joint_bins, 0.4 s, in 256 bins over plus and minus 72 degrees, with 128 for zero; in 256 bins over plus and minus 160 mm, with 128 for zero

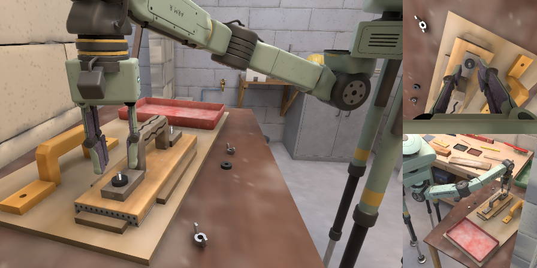R joints -36 107 -87 49 -79 103 -39, 535 577 991, 0 0 -100, 81 58 0, 35. Torso joints 618. Base. Camera 266 811 1169, 42 -82 -38, -88 -47 2

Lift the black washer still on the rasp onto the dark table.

130 125 127 134 127 125 131 74 128 128 128 128
